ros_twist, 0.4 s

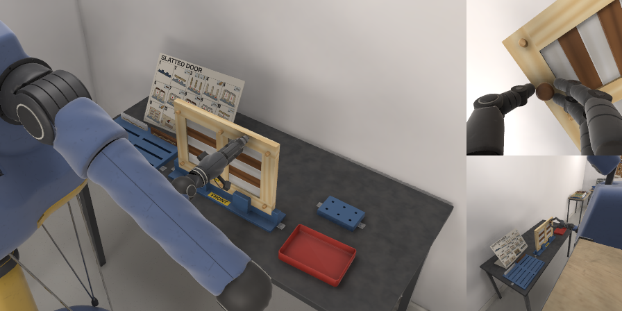R 594 -359 301, 100 -2 0, 1 59 -81, 32, tips 0 -28 177, 15 26 178, -15 27 178. Base. Camera -453 -1115 1331, 62 46 -64, 60 -80 0

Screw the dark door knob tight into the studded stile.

twist: {linear: {x: 0.000, y: 0.001, z: 0.004}, angular: {x: -1.52, y: 0.04, z: 0.01}}
gripper: {position: 0.024}
thumb: {thumb_x: 0.000, thumb_y: 0.013, thumb_z: 0.000}
index: {index_x: 0.000, index_y: -0.013, index_z: 0.000}
middle: {middle_x: 0.000, middle_y: -0.010, middle_z: 0.000}
cmd_vel: {linear: {x: 0.000, y: 0.000}, angular: {z: 0.000}}
